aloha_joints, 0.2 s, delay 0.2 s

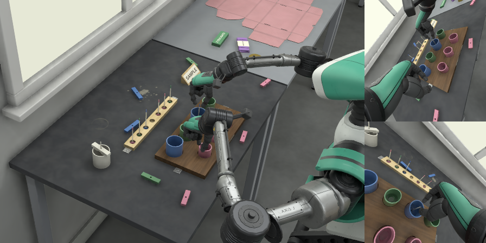R joints 92 38 -70 101 50 -84 59, 613 -99 107, 2 1 -100, 100 -1 2, 8, tips 15 29 125, 16 61 126, 6 43 73, -9 41 65, -21 39 59. L joints 112 62 -86 121 85 -62 22, 501 121 137, 0 0 -100, -76 65 0, 5, tips 15 -32 125, 15 -61 125, 6 -43 75, -10 -40 66, -22 -39 60. Torso joints 156. Base. Camera 88 1191 1191, 31 -70 -65, -89 -46 7
[1.948, 1.084, -1.509, 2.110, 1.491, -1.082, 0.379, 0.05, 0.015, -0.032, 0.125, 0.015, -0.061, 0.125, 0.006, -0.043, 0.075, -0.010, -0.040, 0.066, -0.022, -0.039, 0.060, 1.610, 0.665, -1.226, 1.769, 0.877, -1.467, 1.036, 0.08, 0.015, 0.029, 0.125, 0.016, 0.061, 0.126, 0.006, 0.043, 0.073, -0.009, 0.041, 0.065, -0.021, 0.039, 0.059, 0.156, 0.000, 0.000, 0.000]

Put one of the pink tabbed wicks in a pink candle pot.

[1.949, 1.084, -1.508, 2.109, 1.493, -1.084, 0.378, 0.06, 0.015, -0.032, 0.125, 0.015, -0.061, 0.125, 0.006, -0.043, 0.075, -0.010, -0.040, 0.067, -0.021, -0.039, 0.060, 1.700, 0.535, -1.228, 1.522, 0.905, -1.433, 0.929, 0.06, 0.015, 0.032, 0.124, 0.016, 0.062, 0.125, 0.006, 0.043, 0.074, -0.010, 0.041, 0.066, -0.021, 0.039, 0.059, 0.156, 0.000, 0.000, 0.000]
